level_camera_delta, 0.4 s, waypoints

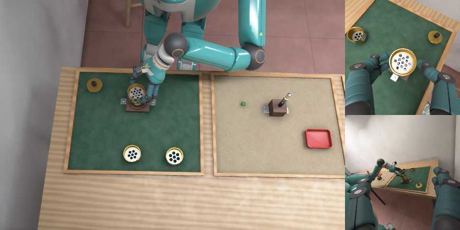R -358 808 792, 49 7 -87, -83 33 -44, 126, tips 0 -75 146, 12 74 147, -12 74 147. L -83 1024 466, -52 81 -27, -45 0 89, 57, tips 0 38 145, 12 -37 147, -12 -36 146. Base. Camera 1122, 3 94 35, 100 -3 0

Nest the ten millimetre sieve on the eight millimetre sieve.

R500500500 L497478453499495502516t500508500i500493500m500491500
